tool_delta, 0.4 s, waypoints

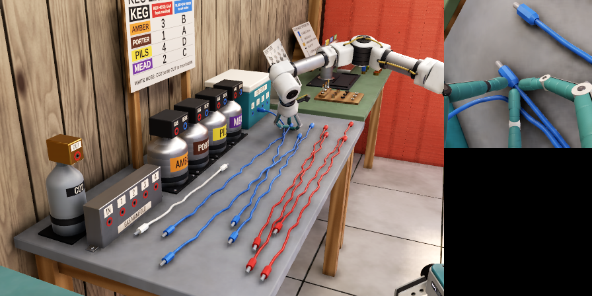R 278 632 1795, 15 75 64, -17 66 -73, 13, tips 0 -22 199, 11 1 197, -3 -4 193. Base. Camera 643, 0 37 93, 100 0 0

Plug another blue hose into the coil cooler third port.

R500498497500500500532t500501501i513516504m473525509 B500500500
